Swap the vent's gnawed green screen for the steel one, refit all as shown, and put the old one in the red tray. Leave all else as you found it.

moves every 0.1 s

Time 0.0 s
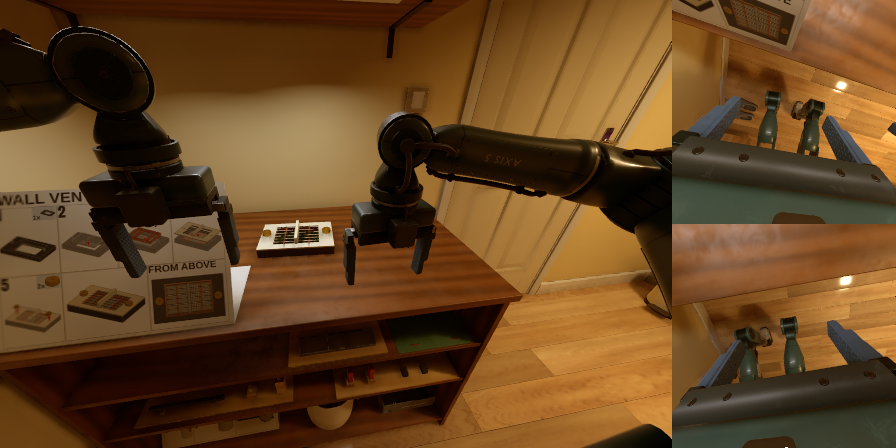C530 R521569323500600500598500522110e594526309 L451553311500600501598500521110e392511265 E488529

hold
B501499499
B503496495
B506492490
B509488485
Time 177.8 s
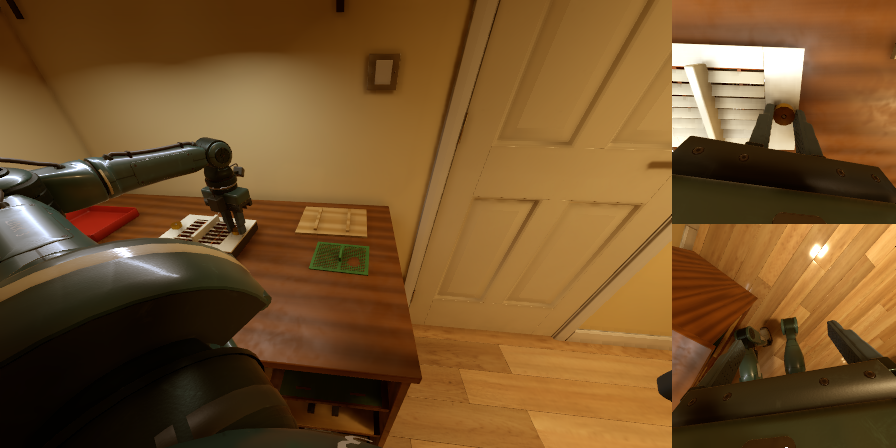C535 R592567262500600499571500430110e620524193 L433595378501600501589500455027e397537311 E545534

L500500500500560501500
L500501500500560500500
L499501500500560500500
L499501500500560501500
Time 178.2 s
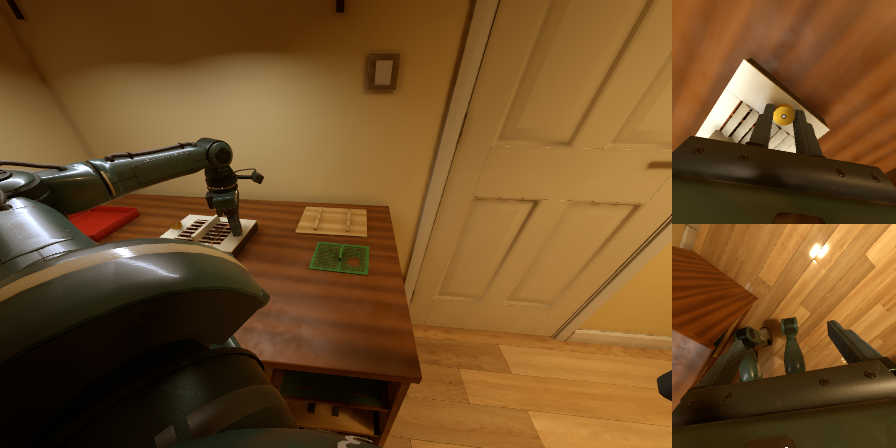C535 R592567263500600499571500430110e620524193 L433595378501600501531501405027e397538311 E545534

L499501500500559501500
L499501500500560501500e500504501
L499501500499560500500
L499501500499560500500
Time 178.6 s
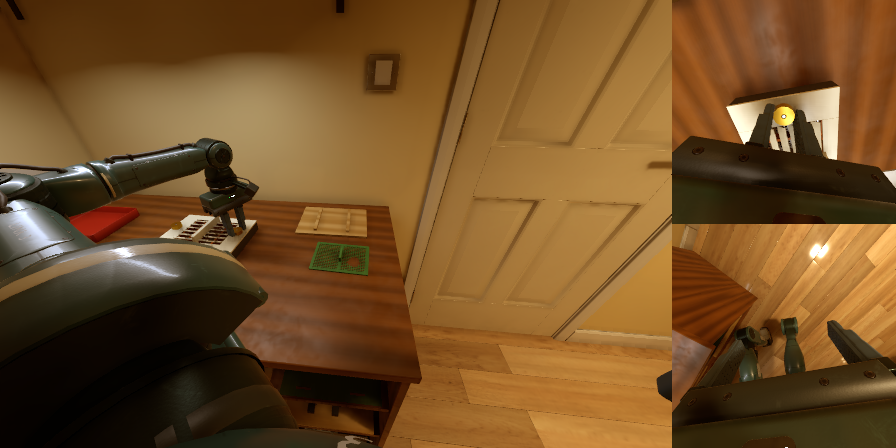C535 R592567263500600499571500430110e620524193 L433595378500600501446501416027e397539311 E545534

L499501500500560501500
L500501500500560501500
L500501500500556501500
L500501500500535500500
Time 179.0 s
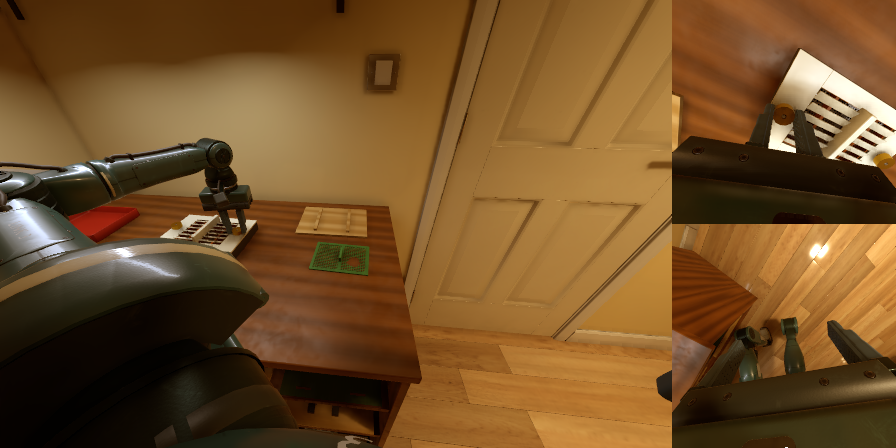C535 R592567263500600499571500430110e620524193 L433595378500600501400500499027e397538311 E545534

L500501500500513500500
hold
hold
L500501500500475500510e500502500
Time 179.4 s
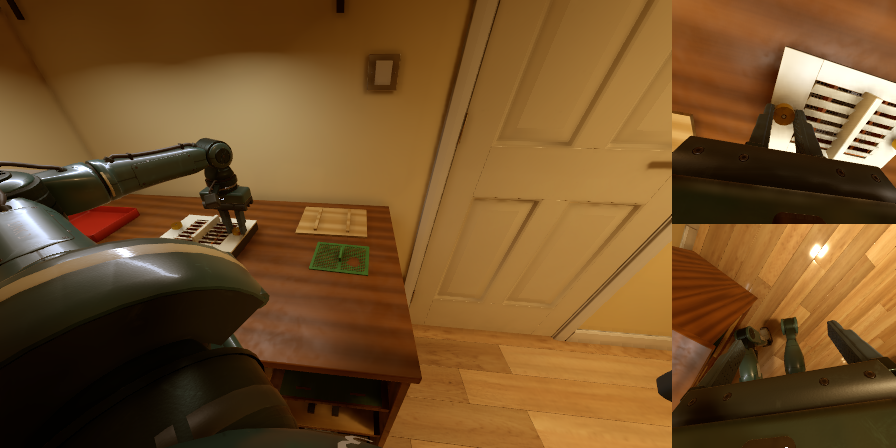C535 R592567263500600499571500430110e620524193 L433595378500600501401500511027e397538311 E545534

L500500500500450500508
L500500501500440500500
L500500501500439500500e500500500
L501500500501440500500
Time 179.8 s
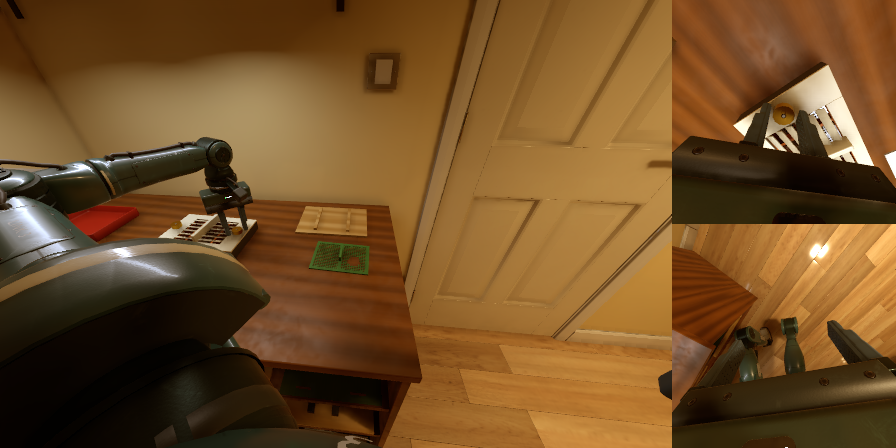C535 R592566263500600499571500430110e620524193 L432595378500600501424501435035e397538311 E545534

L500500500501440500500
L500500500500440500500
L500500500500440499500e500503501
L500499500500440499500
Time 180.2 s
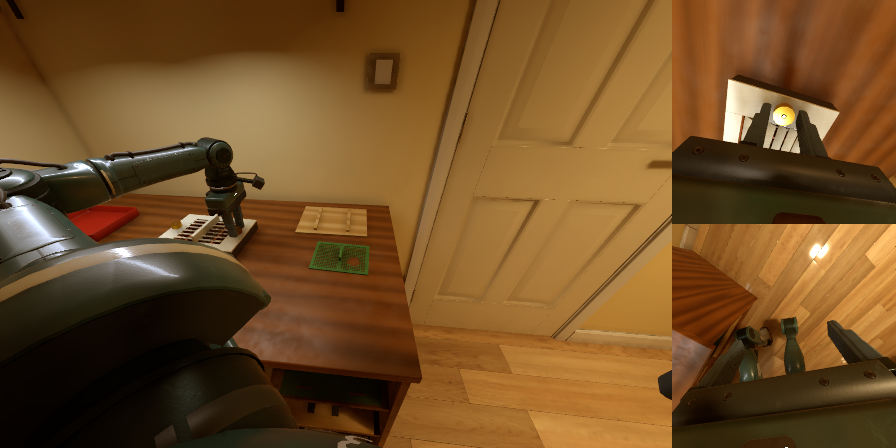C535 R592567263500600499571500430110e620524193 L433595378500600501503501400035e397538311 E545534

L500499500500440500500
L500500500500440500500
L500500500501440500500
L500500500501440500500
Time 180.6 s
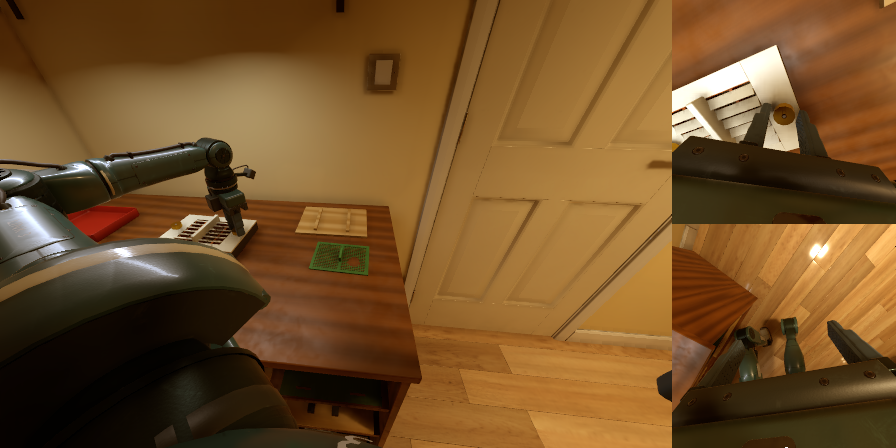C535 R592567262500600499571500430110e620524193 L433595378500600501573500431035e397537311 E545534

L500500500500440500500e500501500
L500500500500441499500
L500500500500440499500
L500500500500440500500
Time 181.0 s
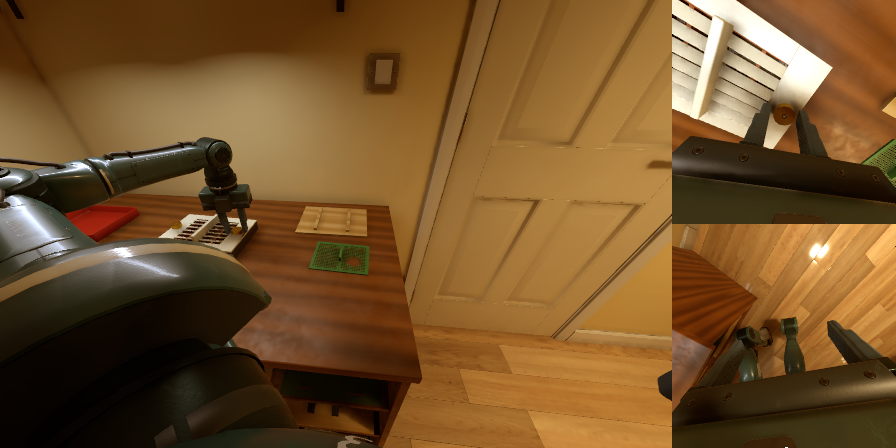C535 R592567262500600499571500430110e620524193 L433595378500600501597499525035e397537311 E545534

L500500500500440500500e500500500
L500500500500440500500
L500500500501440500500
L500500500501440500500
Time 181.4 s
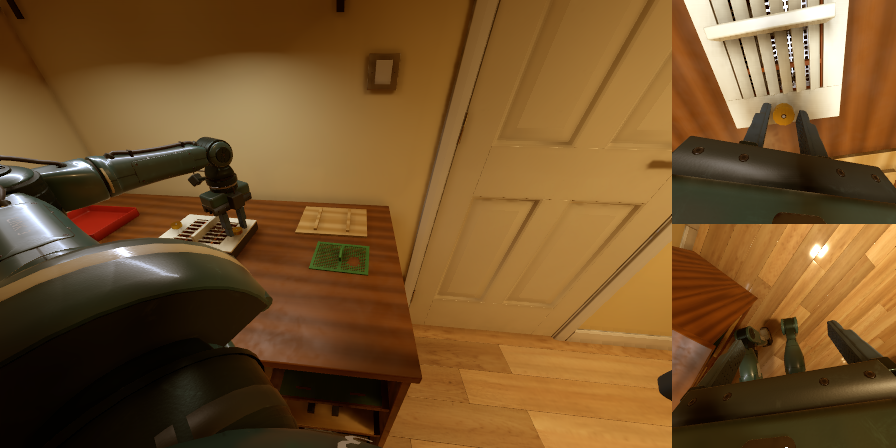C535 R592567263500600499571500430110e620524193 L433595378500600501541499591035e397536311 E545534

L500499500501440499500e499502499
L500499500500440499500
L501500500500448500487
L500501500500490500500
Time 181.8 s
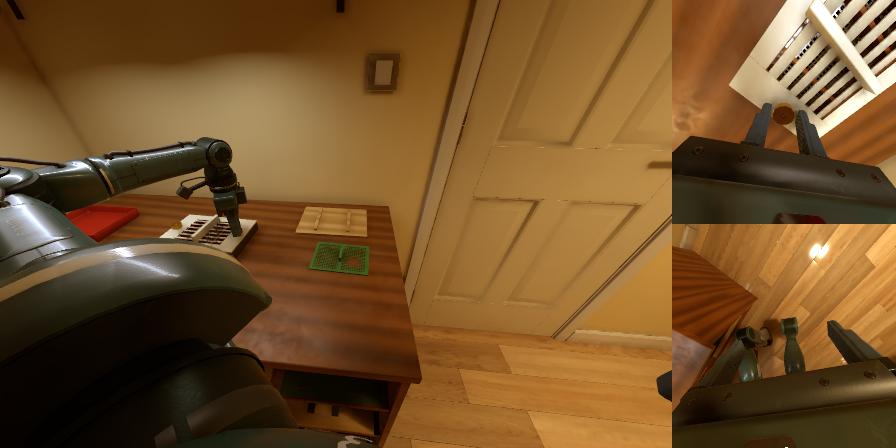C535 R592567263500600499571500430110e620524193 L433595378500600501458499591029e397537311 E545534

L500500500500535500500
L500500500500556500500
L500500500500560501500
L500500500500560501500e499504499
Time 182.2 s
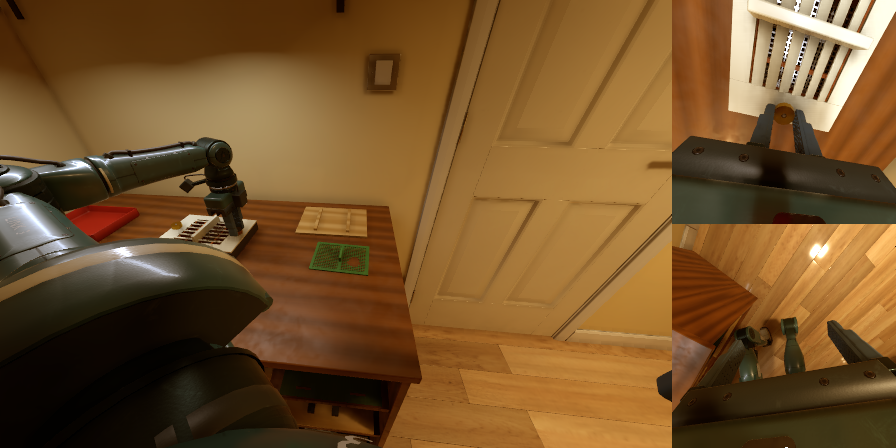C535 R592567262500600499571500430110e620524193 L433595378501600501513499599025e397536311 E545534

L500500500500560500496
L500500500499560500500
L500501500499560500500
L500501500499560501500
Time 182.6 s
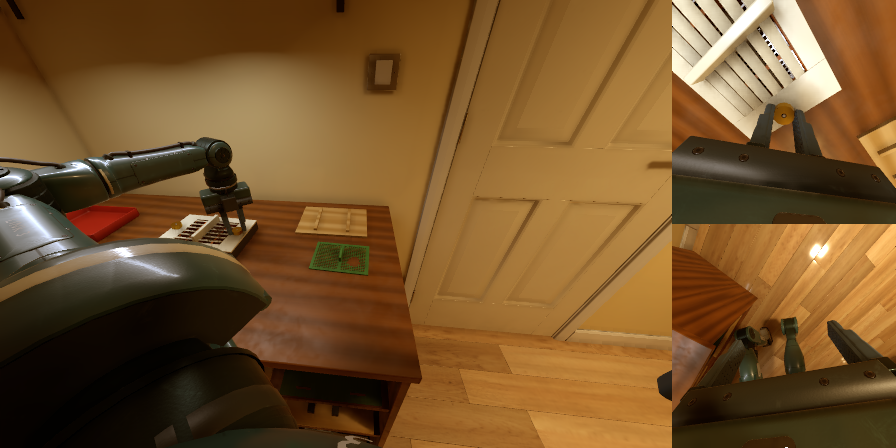C535 R592567263500600499571500430110e620524193 L433595378501600501591499542025e397537311 E545534

L500501500500560501500e500504501
L500501500500560501500
L500501500499560500500
L500501500499560501500
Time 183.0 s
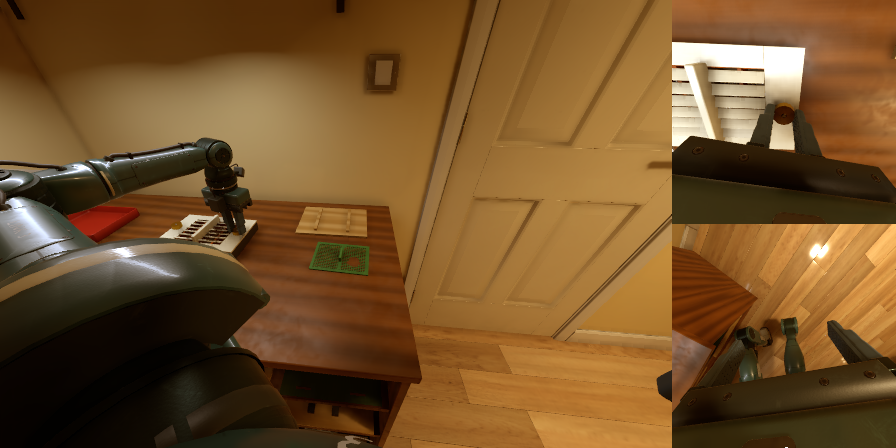C535 R592567263500600499571500430110e620524193 L433595378501600501589500455025e397538311 E545534

L500501500500560501500
L500501500500561500500
L500501500500560500500e499504499
L500501500500560500500
